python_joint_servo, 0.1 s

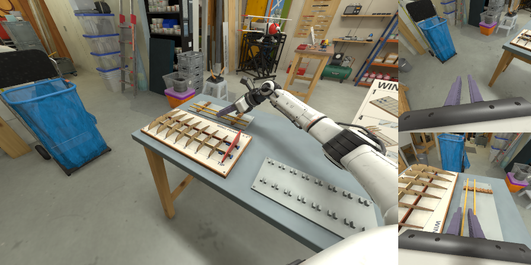R joints 59 50 -42 59 -90 58 -39, 703 -395 23, 65 39 -65, 51 -86 0, 20. L joints 103 97 -88 128 -104 60 30, 481 388 146, 74 -9 -67, -12 -99 0, 20. Torso joints 325. Base. Head -24 38. Camera 149 -35 411, 72 -32 -62, -40 -92 0
right.servo_j([1.024, 0.869, -0.726, 1.028, -1.576, 1.005, -0.680])
right.gripper.move(0.020)
left.servo_j([1.795, 1.686, -1.532, 2.241, -1.811, 1.043, 0.517])
left.gripper.move(0.020)
torso.move(0.325)
base.move(0.000, 0.000, 0.000)
head.move(-0.413, 0.664)

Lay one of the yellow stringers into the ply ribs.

right.servo_j([1.010, 0.865, -0.726, 1.022, -1.573, 0.991, -0.691])
head.move(-0.412, 0.664)
